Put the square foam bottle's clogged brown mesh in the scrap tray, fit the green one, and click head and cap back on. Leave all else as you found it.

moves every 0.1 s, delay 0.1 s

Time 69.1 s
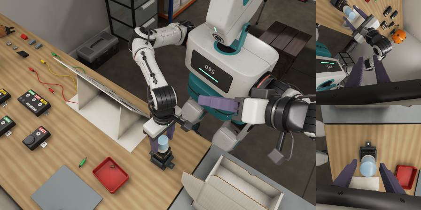C553 R502694351500600500429500430065e484636423 L529620344438553558422450463028e627631321

R501477500
R501467501
R502463508
R504465520
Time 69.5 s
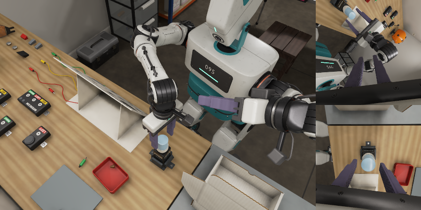C553 R502684351500600500429500430065e487633422 L529620344438553558422450463028e627631321

R505471529e490480522
R507479533e487482526
R506486529
R504492521
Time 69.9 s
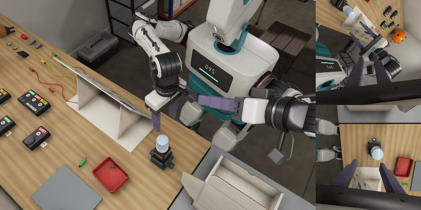C553 R504672362500600499429499430065e484625431 L529620344438553558422450463028e627630321

R503496512
hold
R500500501
hold
